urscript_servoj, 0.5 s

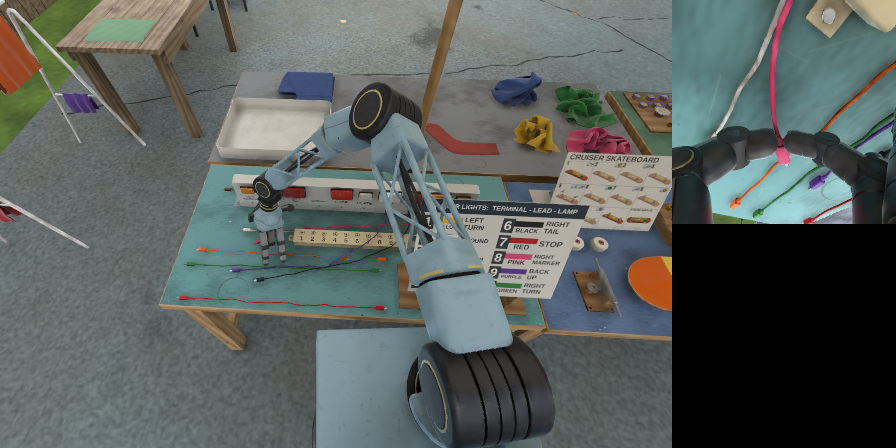R joints -7 78 39 85 -44 33 -148, 628 452 883, -15 24 -96, -90 -44 3, 4, tips 0 -18 159, 30 107 171, 0 10 162, -30 95 176. Torso joints 770. Base. Head -2 57. Camera 10 201 1909, 55 -2 -83, -3 -100 0
servoj([-0.1178, 1.3649, 0.6765, 1.4834, -0.7705, 0.5704, -2.5900])
rq_move(248)
set_thumb([0.000, -0.018, 0.159])
set_index([0.030, 0.107, 0.171])
set_middle([0.000, 0.010, 0.162])
set_ring([-0.030, 0.095, 0.176])
set_torso([0.770])
set_base([0.000, 0.000, 0.0000])
set_head([-0.0279, 0.9879])

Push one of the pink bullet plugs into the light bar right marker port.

servoj([-0.1176, 1.4124, 0.6822, 1.4454, -0.7661, 0.5794, -2.6090])
rq_move(254)
set_thumb([0.000, -0.012, 0.156])
set_index([0.030, 0.108, 0.171])
set_middle([0.000, 0.000, 0.157])
set_base([0.000, 0.000, 0.0002])
set_head([-0.0289, 0.9874])
